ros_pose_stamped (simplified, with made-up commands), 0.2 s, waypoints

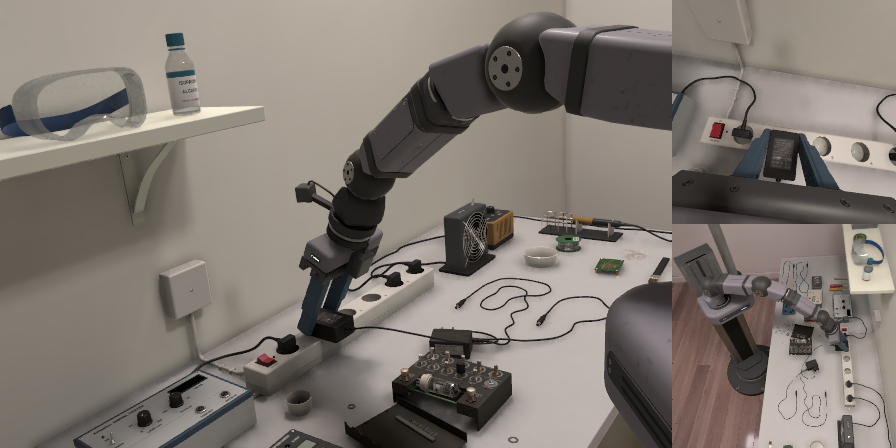R 582 443 742, 28 37 -88, 81 -59 0, 47. Camera -329 332 1161, 96 7 -28, 4 -99 -10
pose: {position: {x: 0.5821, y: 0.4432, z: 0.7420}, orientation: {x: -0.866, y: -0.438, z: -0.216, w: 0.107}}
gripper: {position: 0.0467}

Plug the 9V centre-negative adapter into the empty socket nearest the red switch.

pose: {position: {x: 0.5782, y: 0.4408, z: 0.7192}, orientation: {x: -0.869, y: -0.441, z: -0.199, w: 0.101}}
gripper: {position: 0.0367}
